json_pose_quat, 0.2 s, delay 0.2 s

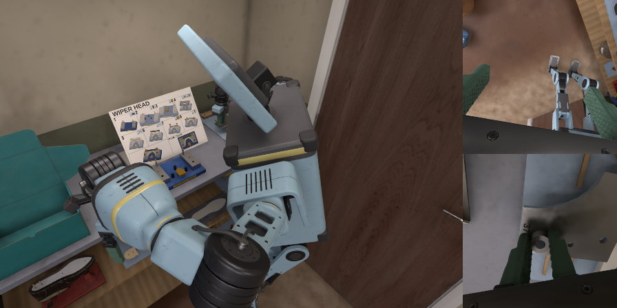R 218 -555 931, 0 0 -100, -46 -89 0, 20. L 384 339 1185, 0 0 -100, 0 -100 0, 110. Base. Camera 133 712 1770, 1 -77 -64, -100 -4 3
{"right": {"position": [0.218, -0.555, 0.931], "rotation": [0.000, 0.971, -0.237, 0.001], "gripper": 0.020}, "left": {"position": [0.384, 0.339, 1.185], "rotation": [0.000, -1.000, 0.000, 0.000], "gripper": 0.110}, "base": [0.000, 0.000, 0.000]}

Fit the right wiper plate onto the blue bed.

{"right": {"position": [0.237, -0.538, 1.031], "rotation": [0.004, 0.972, -0.236, 0.001], "gripper": 0.000}, "left": {"position": [0.384, 0.340, 1.185]}}
